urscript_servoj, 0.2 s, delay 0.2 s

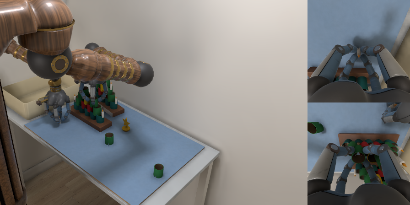R joints 7 67 -92 89 67 -88 38, 577 159 166, -2 0 -100, 70 71 -2, 42, tips 0 -31 178, 31 0 178, 0 30 178, -31 0 178. L joints 70 73 -131 123 50 -69 24, 428 289 47, 0 0 -100, -72 69 0, 20, tips 0 20 179, 20 0 179, 0 -20 179, -21 0 179. Torso joints 448. Base. Camera -380 -985 1021, 69 52 -50, 63 -77 7
servoj([0.1144, 1.1627, -1.6119, 1.5510, 1.1777, -1.5285, 0.6645]) # right
rq_move(201) # right
set_thumb([0.000, -0.031, 0.178]) # right
set_index([0.031, 0.000, 0.178]) # right
set_middle([0.000, 0.030, 0.178]) # right
set_ring([-0.031, 0.000, 0.178]) # right
servoj([1.2157, 1.2685, -2.2937, 2.1536, 0.8731, -1.1987, 0.4220]) # left
rq_move(228) # left
set_thumb([0.000, 0.020, 0.179]) # left
set_index([0.020, 0.000, 0.179]) # left
set_middle([0.000, -0.020, 0.179]) # left
set_ring([-0.021, 0.000, 0.179]) # left
set_torso([0.448])
set_base([0.000, 0.000, 0.0000])

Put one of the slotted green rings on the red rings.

servoj([0.1135, 1.1554, -1.6160, 1.5427, 1.1698, -1.5213, 0.6598]) # right
rq_move(193) # right
set_thumb([0.000, -0.034, 0.178]) # right
set_index([0.035, 0.000, 0.178]) # right
set_middle([0.000, 0.034, 0.178]) # right
set_ring([-0.035, 0.000, 0.178]) # right
servoj([1.2101, 1.2723, -2.2992, 2.1493, 0.8719, -1.1891, 0.4265]) # left
rq_move(247) # left
set_thumb([0.000, 0.013, 0.178]) # left
set_index([0.012, 0.000, 0.179]) # left
set_middle([0.000, -0.012, 0.179]) # left
set_ring([-0.013, 0.000, 0.178]) # left
set_base([0.000, 0.000, -0.0002])
